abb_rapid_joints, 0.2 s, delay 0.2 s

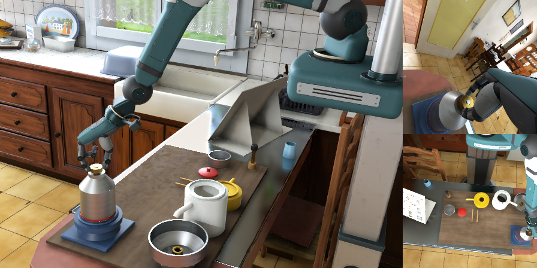R joints -33 66 88 -10 0, 580 358 219, 0 0 -100, 84 55 0, 17, tips 5 21 124, 16 63 125, 7 44 69. Torso joints 980. Camera -49 1162 750, 35 -85 -39, -91 -40 6
MoveAbsJ [-33.2,65.8,87.6,-10.5,-0.2], vmax, fine, tool0;
g_MoveTo 17.2;
Set_thumb [5.3,21.4,123.5];
Set_index [16.4,62.8,125.0];
Set_middle [6.7,44.4,69.3];
Set_torso [980.2];

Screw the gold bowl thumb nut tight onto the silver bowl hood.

MoveAbsJ [-32.9,65.7,87.8,-10.4,0.0], vmax, fine, tool0;
g_MoveTo 23.3;
Set_thumb [5.3,19.3,124.2];
Set_index [24.3,67.6,125.0];
Set_middle [6.7,44.3,68.5];
